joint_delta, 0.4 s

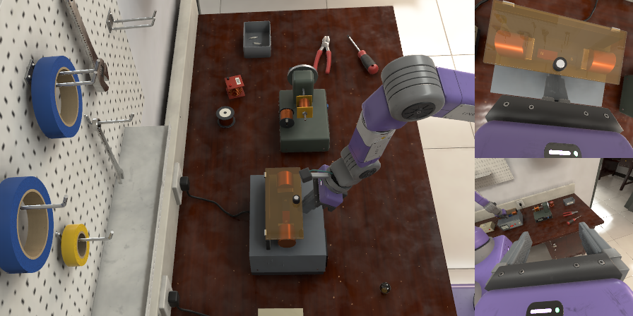R joints -1 11 -17 121 61 68 48, 405 -97 482, 20 92 -33, 98 -20 2, 94. L joints 114 36 27 123 15 -31 153, 19 629 136, 0 54 -84, 100 0 0, 0. Torso joints 374. Camera -809 678 1408, 61 8 -79, 2 -100 -8

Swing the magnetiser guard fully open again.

L506441506511519545502500
